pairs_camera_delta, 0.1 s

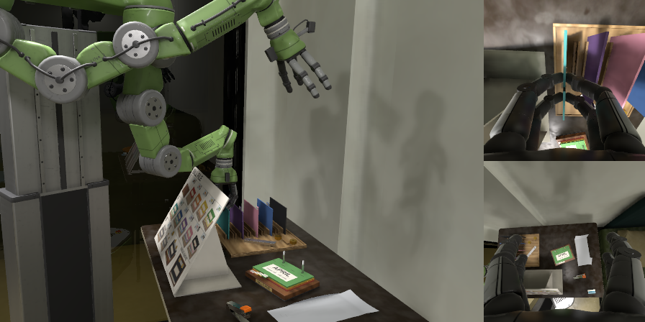R 165 -189 1042, 49 79 37, 31 24 -92, 126, tips 18 -74 147, 18 74 147, -18 74 147, -18 -74 147. L -68 166 1505, -2 98 20, 94 -4 33, 0, tips 18 6 146, 18 -7 146, -18 -7 146, -18 7 145. Base. Camera 578, 2 -98 -20

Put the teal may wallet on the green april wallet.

R: position x=+0 y=+0 z=+0 thumb thumb_x=+0 thumb_y=+0 thumb_z=+0 index index_x=+0 index_y=+0 index_z=+0 middle middle_x=+0 middle_y=+0 middle_z=+0 ring ring_x=+0 ring_y=+0 ring_z=+0 | L: position x=+8 y=-13 z=-25 rotation rx=-0.1 ry=+0.0 rz=+0.0 thumb thumb_x=+0 thumb_y=-24 thumb_z=-15 index index_x=+0 index_y=+34 index_z=-23 middle middle_x=+0 middle_y=+35 middle_z=-24 ring ring_x=+0 ring_y=-34 ring_z=-23 | base forward=+0 left=+0 turn_left=+0.0
